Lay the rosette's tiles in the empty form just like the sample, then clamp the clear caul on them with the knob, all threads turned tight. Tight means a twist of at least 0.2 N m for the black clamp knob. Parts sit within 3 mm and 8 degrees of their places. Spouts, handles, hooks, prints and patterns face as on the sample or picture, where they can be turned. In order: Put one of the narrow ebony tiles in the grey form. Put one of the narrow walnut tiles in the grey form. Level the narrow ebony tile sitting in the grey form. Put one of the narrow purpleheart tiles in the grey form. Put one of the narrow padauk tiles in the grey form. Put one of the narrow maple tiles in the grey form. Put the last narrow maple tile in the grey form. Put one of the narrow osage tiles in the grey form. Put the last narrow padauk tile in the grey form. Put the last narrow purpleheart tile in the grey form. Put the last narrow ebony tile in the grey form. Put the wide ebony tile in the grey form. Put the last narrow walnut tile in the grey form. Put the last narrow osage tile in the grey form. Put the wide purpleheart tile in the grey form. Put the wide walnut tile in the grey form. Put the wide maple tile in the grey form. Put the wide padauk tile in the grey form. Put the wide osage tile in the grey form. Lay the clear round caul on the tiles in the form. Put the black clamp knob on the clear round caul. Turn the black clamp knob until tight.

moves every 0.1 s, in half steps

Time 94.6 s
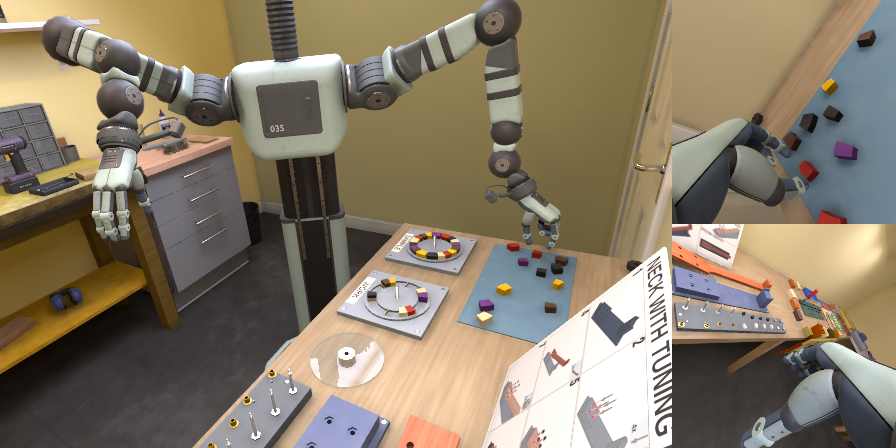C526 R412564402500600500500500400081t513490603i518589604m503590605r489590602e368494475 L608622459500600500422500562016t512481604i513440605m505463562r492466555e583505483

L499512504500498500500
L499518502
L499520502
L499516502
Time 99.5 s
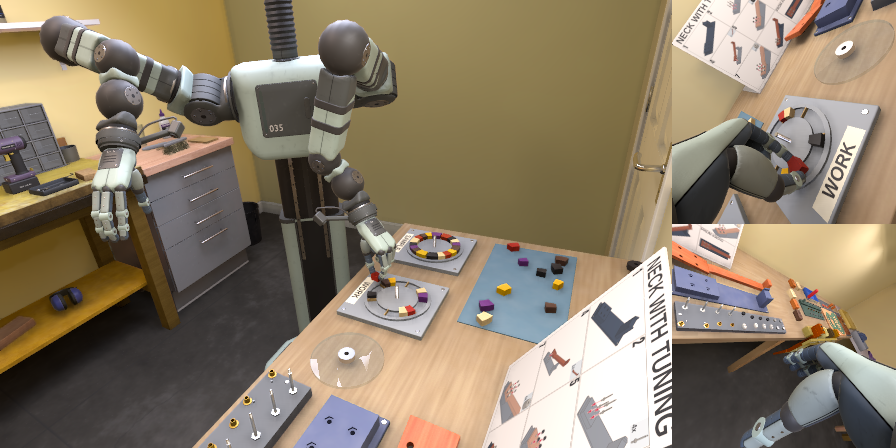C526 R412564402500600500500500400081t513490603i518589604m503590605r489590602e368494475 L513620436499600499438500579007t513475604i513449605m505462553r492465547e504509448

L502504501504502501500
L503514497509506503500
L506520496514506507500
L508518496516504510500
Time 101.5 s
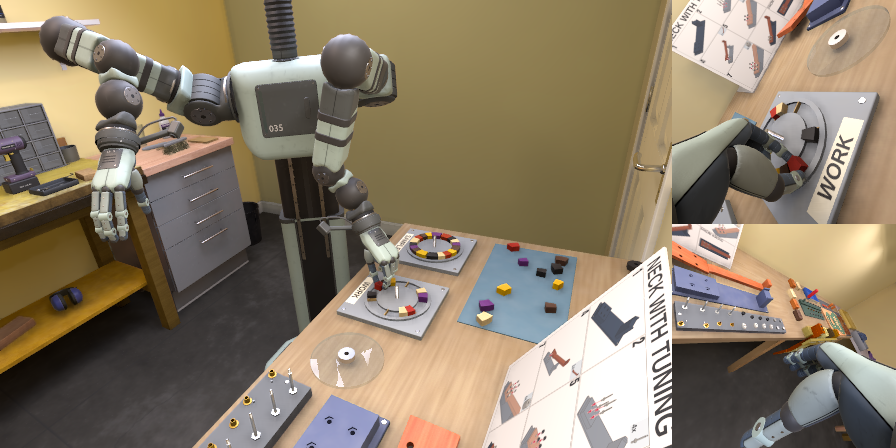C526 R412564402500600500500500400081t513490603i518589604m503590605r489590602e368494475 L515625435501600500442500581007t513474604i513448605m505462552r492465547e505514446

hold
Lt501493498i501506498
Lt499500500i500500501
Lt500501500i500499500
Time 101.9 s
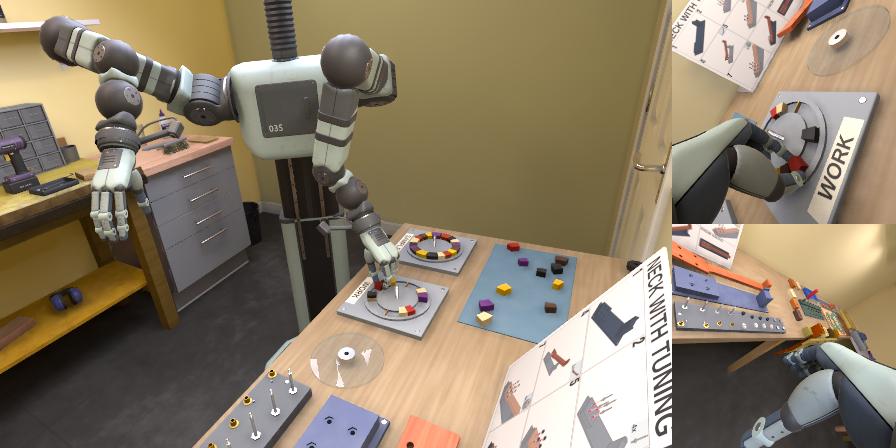C526 R412564402500600500500500400081t513490603i518589604m503590605r489590602e368494475 L515625435501600500442500581008t513475604i513448605m505462552r492465547e505514446

hold
Lt500501500i500499500
Li500499500
Lt500504500i500495500
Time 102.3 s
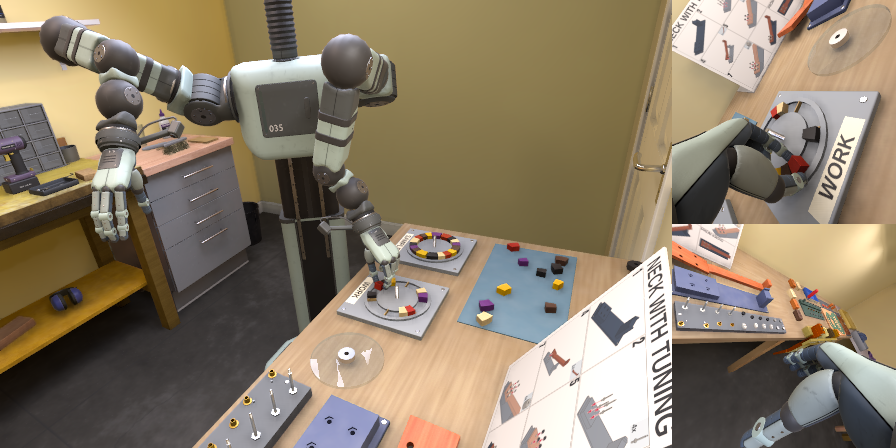C526 R412564402500600500500500400081t513490603i518589604m503590605r489590602e368494475 L515625435501600500441500581010t513477604i513447605m505462552r492465547e505514446

hold
Li500495500
Lt500501500i500496500
hold
L501498503
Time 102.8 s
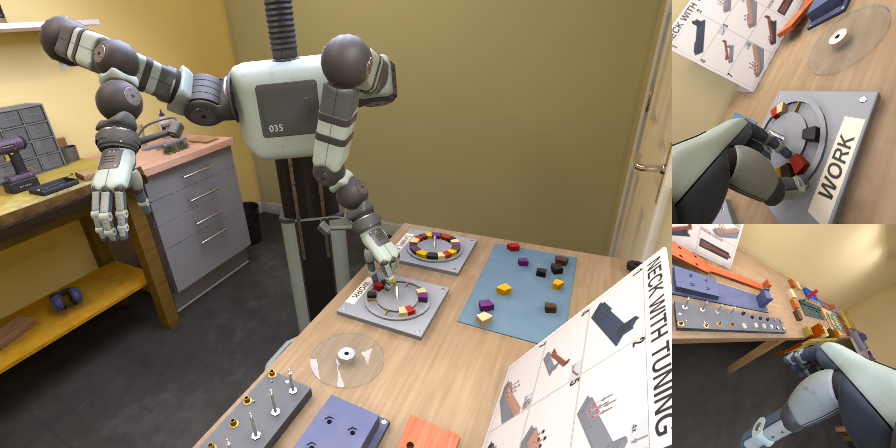C526 R412564402500600500500500400081t513490603i518589604m503590605r489590602e368494475 L515626435501600500441500581016t513480604i513441605m505462552r492465547e505514446

L503490503
L509476503500498500500i500501500m500501502r500501502
L533472508500490500500m500501505r500501504e532474501
L569476515500476500500i499501500m500502506r500502505e555478497
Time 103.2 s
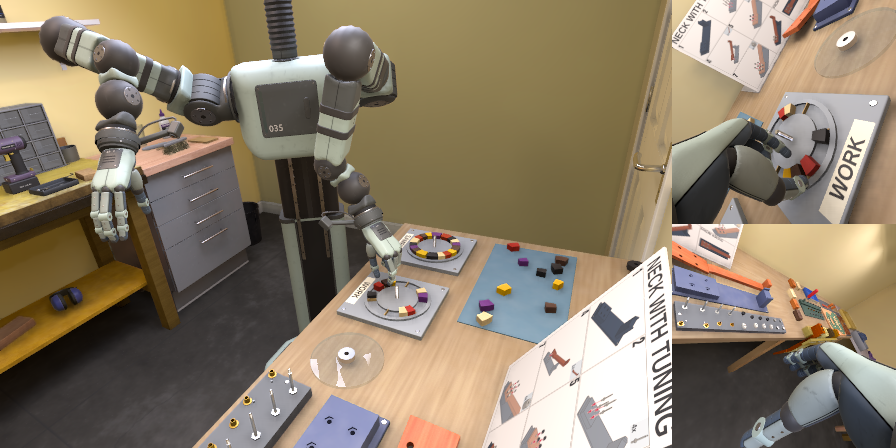C526 R412564402500600500500500400081t513490603i518589604m503590605r489590602e368494475 L517622436501600500439500579016t513480604i513441605m505463554r492465549e508511447

L595482520500468500500t499501500m500501506r500501505
L605488522500466500500i499499500m500500505r500500504
L607492522500466500500t500501500
L607494522500466500500m500500502
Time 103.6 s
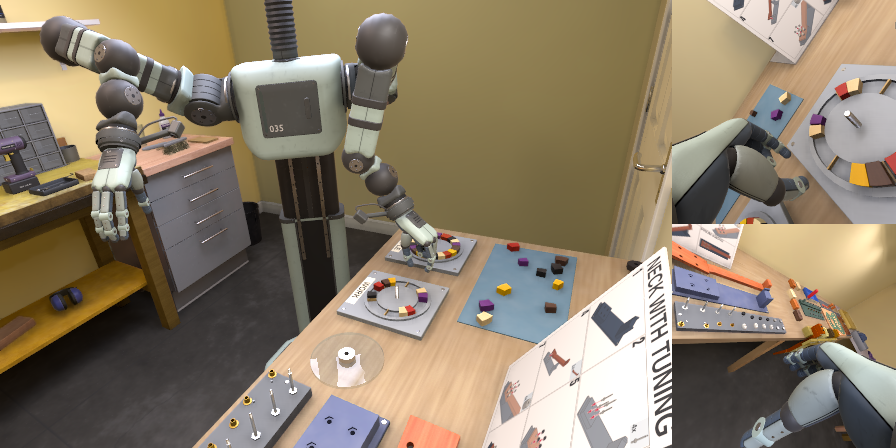C526 R412564402500600500500500400081t513490603i518589604m503590605r489590602e368494475 L539619440501600501422500562016t512481604i512440605m505464561r492466554e523507447

L605496522500466500500r500500501
L605498522500466500500m500500501
L607500522500468500500
L607502522500468500500
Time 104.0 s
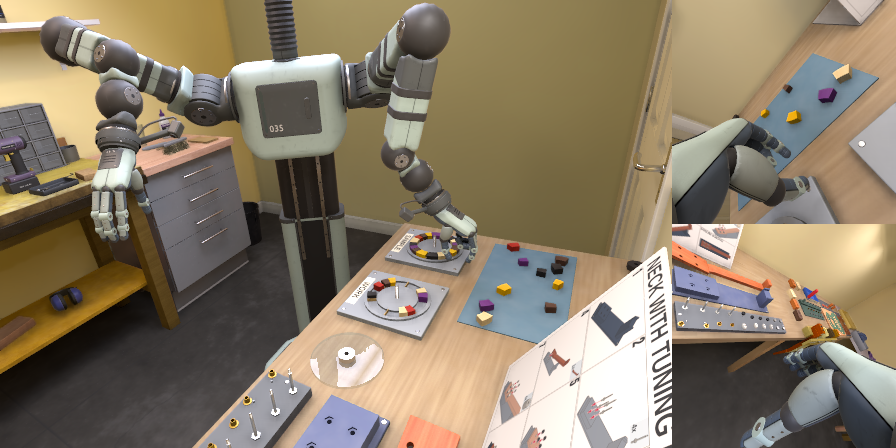C526 R412564402500600500500500400081t513490603i518589604m503590605r489590602e368494475 L561619445500600501409500541016t513481604i512440605m505464562r492466555e542505450

L605502522498468499500
L605504522498468499500e582500537
L603506521500470500500
L601510522500472500500
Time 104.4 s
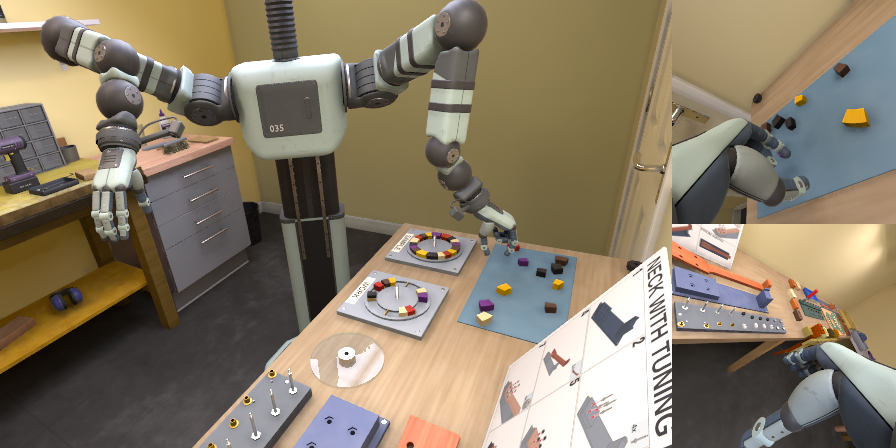C526 R412564402500600499500499400081t513490603i518589604m503590605r489590602e368494475 L583620449500600500402500519016t513481604i512440605m505464562r492466555e559505458

L585510518500478500500
L561510514500486500500
L533506508
L511502504
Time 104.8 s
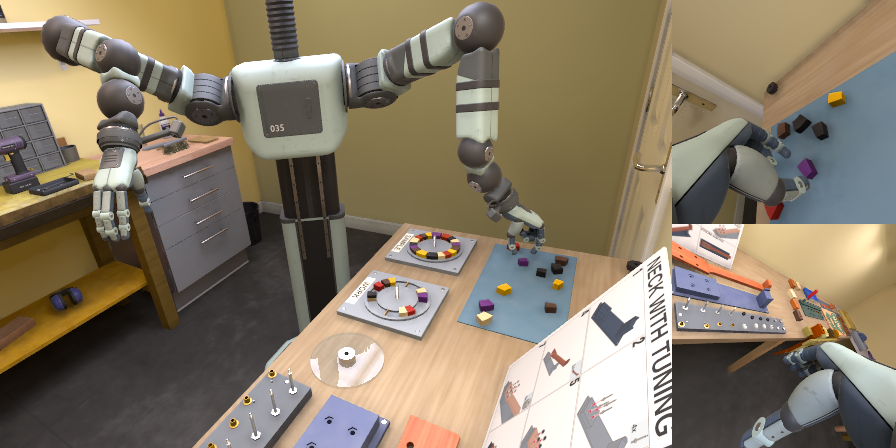C526 R412564402500600500500500400081t513490603i518589604m503590605r489590602e368494475 L597622452500600500400499508016t513481604i512440605m505464562r492466555e567507463

hold
hold
hold
hold
L497498503
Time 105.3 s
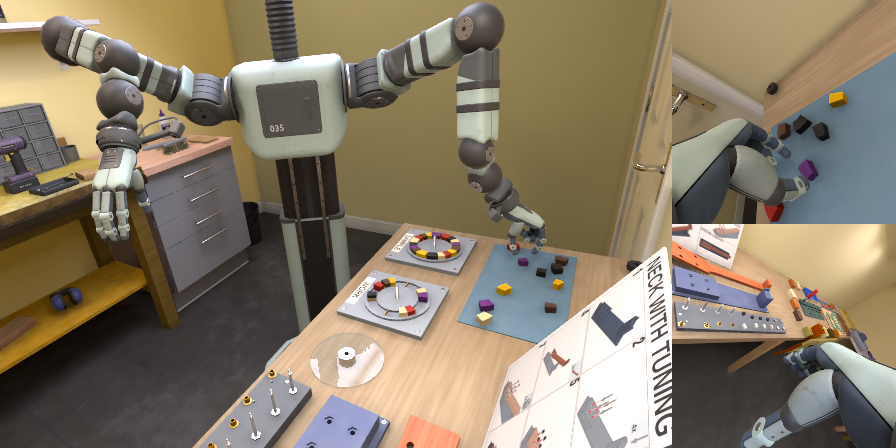C526 R412564402500600500500500400081t513490603i518589604m503590605r489590602e368494475 L597622452500600500400500508016t513481604i512440605m505464562r492466555e567507463

hold
L497498501
hold
hold
L499506502
